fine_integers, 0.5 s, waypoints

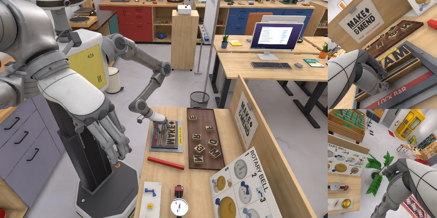R 597 -315 1484, 0 0 -100, 100 0 0, 104, tips 9 -10 133, 25 112 135, 7 113 135, -11 113 131. L 371 258 890, 13 6 -99, -85 -50 -14, 8, tips 16 -36 134, 26 -60 136, 7 -60 135, -11 -47 60. Base. Camera 852 -476 1776, -42 66 -62, 84 54 0
59666,-31461,148351,-22188,-22203,15,10370,876,-996,13308,2490,11223,13492,654,11267,13535,-1140,11306,13135,37058,25838,88988,-26229,14959,-1191,796,1612,-3587,13430,2627,-5962,13574,689,-6044,13539,-1107,-4700,6019,0,0,0

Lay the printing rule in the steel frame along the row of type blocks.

59659,-31427,148363,-22193,-22217,7,10370,877,-993,13308,2491,11221,13493,655,11266,13535,-1140,11305,13136,36924,25815,89567,-26231,14959,-1194,1173,1577,-3394,13361,2631,-6202,13589,700,-6277,13563,-1106,-4708,6021,9,-1,1
